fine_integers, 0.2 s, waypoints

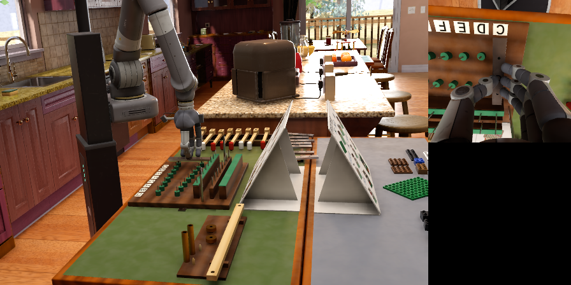R 205 -283 76, 0 0 -100, 60 80 0, 3, tips 0 -14 176, 30 12 178, 0 12 178, -30 12 178. Base. Camera -430 -1982 627, 38 88 -27, 91 -41 -6
20477,-28339,7565,9897,29802,44,276,0,-1443,17617,3034,1159,17828,0,1163,17824,-3034,1165,17826,0,0,0

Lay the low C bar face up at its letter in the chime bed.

20479,-28346,6756,9880,29807,33,0,0,-3,17008,3034,422,17539,0,427,17536,-3034,431,17538,0,0,1
